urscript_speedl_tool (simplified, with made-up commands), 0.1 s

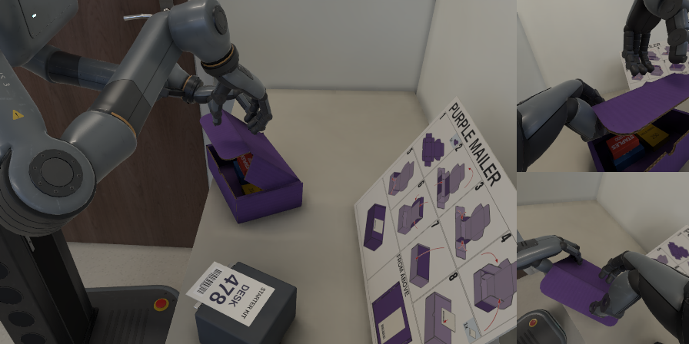R -56 418 750, -27 96 9, 91 23 34, 50, tips 17 14 124, 27 80 125, 6 80 125, -16 80 121. L -45 502 852, 47 77 -43, -88 46 -14, 19, tips 15 -30 123, 25 -65 124, 6 -66 124, -14 -66 121. Base. Camera 1394, -1 59 81, 100 2 0

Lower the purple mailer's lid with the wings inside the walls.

right: speedl(in_tool([0.000, 0.000, 0.000, 0.00, 0.00, 0.00]), a=5)
right: rq_move(122)
right: set_thumb([0.000, 0.000, 0.000])
right: set_index([0.000, 0.000, 0.000])
right: set_middle([0.000, 0.000, 0.000])
right: set_ring([0.000, 0.000, 0.000])
left: speedl(in_tool([0.000, 0.000, 0.000, 0.00, 0.00, 0.00]), a=5)
left: rq_move(255)
left: set_thumb([0.000, 0.000, 0.000])
left: set_index([0.009, 0.006, 0.001])
left: set_middle([0.000, 0.011, -0.004])
left: set_ring([0.000, 0.000, 0.000])
set_base([0.000, 0.000, 0.00])
